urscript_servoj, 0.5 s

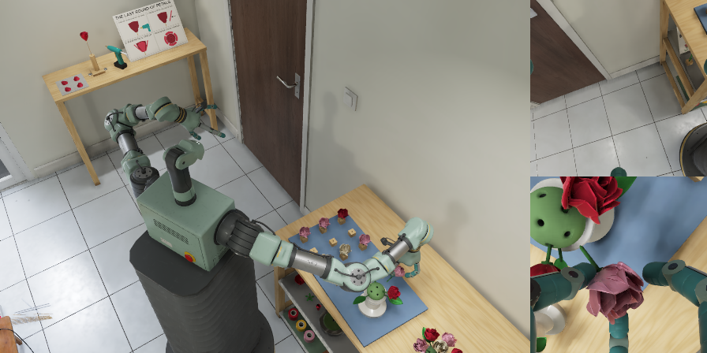R joints 37 65 -16 63 114 -137 60, 395 -641 198, -10 6 -99, 89 -43 -12, 45, tips 0 -30 147, 27 16 146, -27 16 146. L joints 84 64 -42 142 -128 108 -64, 419 221 493, 65 -32 -69, -33 -94 13, 142, tips 0 82 147, 71 -41 147, -71 -41 147. Torso joints 487. Base. Camera -583 -760 1708, 54 39 -74, 56 -83 -4
servoj([0.6466, 1.1268, -0.2751, 1.0981, 1.9862, -2.3884, 1.0416]) # right
rq_move(174) # right
set_thumb([0.000, -0.030, 0.147]) # right
set_index([0.027, 0.016, 0.146]) # right
set_middle([-0.027, 0.016, 0.146]) # right
servoj([1.4714, 1.1177, -0.7302, 2.4812, -2.2315, 1.8824, -1.1191]) # left
rq_move(0) # left
set_thumb([0.000, 0.082, 0.147]) # left
set_index([0.071, -0.041, 0.147]) # left
set_middle([-0.071, -0.041, 0.147]) # left
set_torso([0.487])
set_base([0.000, 0.000, 0.0000])

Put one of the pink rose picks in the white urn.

servoj([0.6438, 1.1391, -0.3111, 1.1121, 2.0503, -2.4207, 1.0894]) # right
rq_move(181) # right
set_thumb([0.000, -0.028, 0.147]) # right
set_index([0.025, 0.015, 0.146]) # right
set_middle([-0.025, 0.015, 0.146]) # right
set_base([0.000, 0.000, 0.0003])
